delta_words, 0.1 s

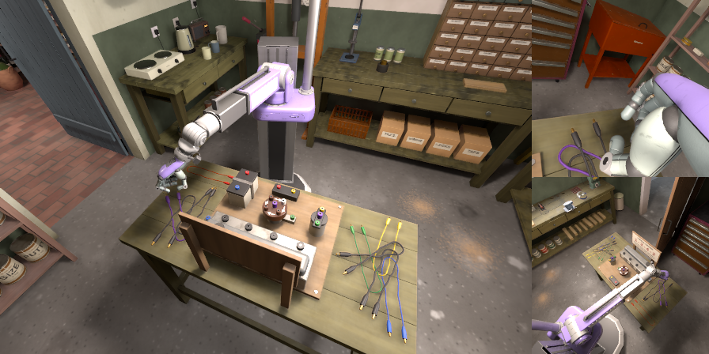R -356 685 588, -1 97 -23, -92 -10 -39, 8, tips 17 28 103, 18 66 104, 6 36 86, -9 31 78, -18 32 70. Base. Camera 1762, -2 72 69, 100 2 0

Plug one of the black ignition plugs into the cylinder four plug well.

R left 14 down 48 near 10 tipnear 2 cw 9 tipright 1 open 2t500500501i500502501m500500501r500500501l501500501 B500500500
